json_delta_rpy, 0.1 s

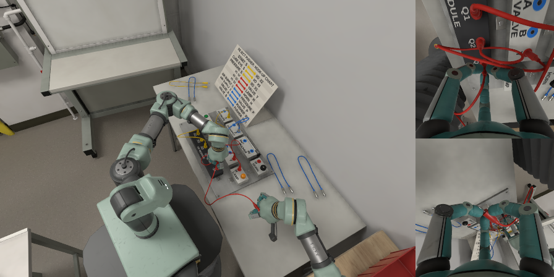R 399 -108 147, -2 41 -91, -36 85 39, 10, tips 0 -12 131, 14 7 130, -10 6 131. L 419 180 76, 2 -1 -100, 97 22 2, 7, tips 0 11 146, 10 -6 145, -10 -6 145. Base. Camera 70 -219 1044, 33 46 -82, 81 -58 0

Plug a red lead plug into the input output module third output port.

{"right": {"grip": 0.00}, "left": {"position": {"x": 0.0, "y": -0.6, "z": -1.6}, "grip": 0.00}}
